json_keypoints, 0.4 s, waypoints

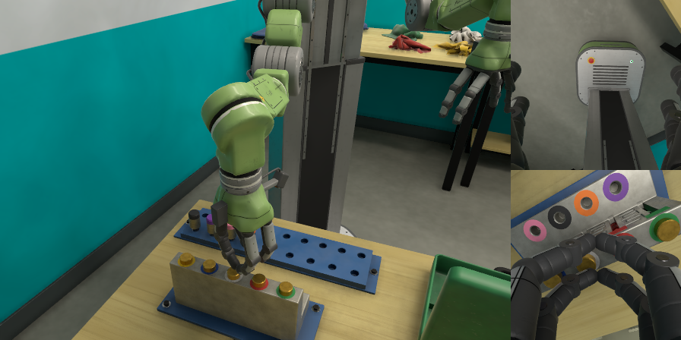R 469 -472 146, -1 3 -100, 94 34 0, 0, tips 18 -6 146, 18 7 146, -18 8 146, -18 -6 146. L 377 100 283, 0 0 -100, 0 -100 0, 126, tips 18 74 147, 18 -74 147, -18 -74 147, -18 74 147. Base. Camera 904 -634 595, -79 33 -51, 39 92 -1
{"right": {"points": [470.1, -475.8, 266.2, 459.5, -475.3, 146.2, 478.3, -468.5, 146.3], "thumb": [18.4, -6.3, 145.6], "index": [18.4, 6.6, 146.0], "middle": [-18.4, 7.7, 145.6], "ring": [-18.4, -5.6, 145.6]}, "left": {"points": [377.1, 100.1, 402.8, 376.6, 27.4, 282.6, 376.6, 173.5, 283.1], "thumb": [18.4, 74.0, 146.6], "index": [18.4, -74.1, 146.5], "middle": [-18.4, -74.1, 146.5], "ring": [-18.4, 74.1, 146.5]}, "base": [0.0, 0.0, 0.000]}

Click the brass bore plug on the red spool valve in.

{"right": {"points": [492.2, -448.8, 262.6, 481.5, -448.0, 142.6, 500.3, -441.1, 142.7], "thumb": [18.4, -4.4, 144.2], "index": [18.4, 3.4, 144.6], "middle": [-18.4, 4.2, 144.8], "ring": [-18.4, -1.9, 144.6]}, "left": {"points": [374.5, 102.7, 403.2, 374.2, 29.9, 283.1, 374.2, 176.0, 283.3]}, "base": [-0.2, 0.2, 0.000]}
